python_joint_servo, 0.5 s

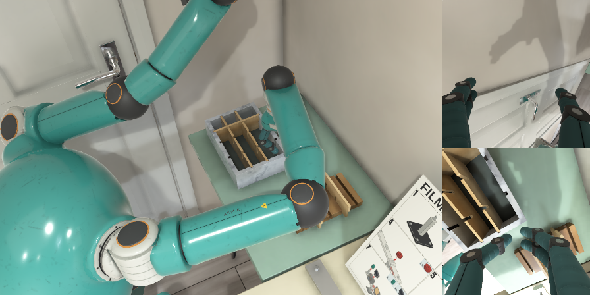R joints 119 64 -69 94 -82 98 -75, 557 -175 105, 1 -1 -100, 68 -73 1, 13, tips 0 -16 145, 12 15 147, -12 14 146. L joints 164 -19 93 43 38 113 -128, 529 102 440, 13 81 -57, -20 -54 -82, 126, tips 0 75 145, 12 -74 147, -12 -74 147. Torso joints 308. Base. Camera -13 -714 1047, 38 53 -76, 73 -67 -11
right.servo_j([2.079, 1.124, -1.197, 1.642, -1.440, 1.712, -1.316])
right.gripper.move(0.013)
right.move_thumb(0.000, -0.016, 0.145)
right.move_index(0.012, 0.015, 0.147)
right.move_middle(-0.012, 0.014, 0.146)
left.servo_j([2.855, -0.338, 1.622, 0.752, 0.658, 1.969, -2.236])
left.gripper.move(0.126)
left.move_thumb(0.000, 0.075, 0.145)
left.move_index(0.012, -0.074, 0.147)
left.move_middle(-0.012, -0.074, 0.147)
torso.move(0.308)
base.move(0.000, 0.000, 0.000)

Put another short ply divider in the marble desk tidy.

right.servo_j([1.950, 1.361, -1.137, 1.775, -1.421, 1.675, -1.897])
left.servo_j([2.855, -0.337, 1.623, 0.752, 0.658, 1.969, -2.236])
